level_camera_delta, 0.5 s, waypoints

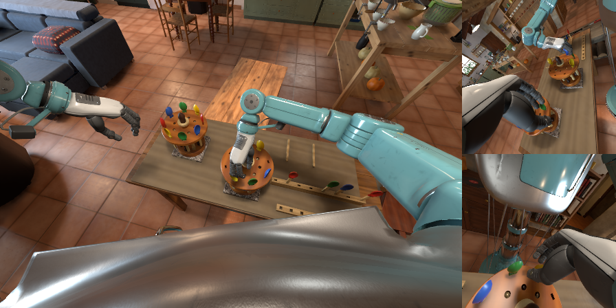R 49 495 239, 20 96 -17, -64 -1 -77, 24, tips 15 27 125, 22 66 126, 5 66 125. L -296 357 286, 0 100 0, -86 0 -50, 28, tips 15 -25 125, 22 -68 126, 4 -68 125. Base. Camera 782, 0 85 52, 100 0 0

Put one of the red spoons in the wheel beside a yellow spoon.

R691514491495481491501t500499500i499500500m500500500 L500500500500500500501t500501500i500501500m500500500
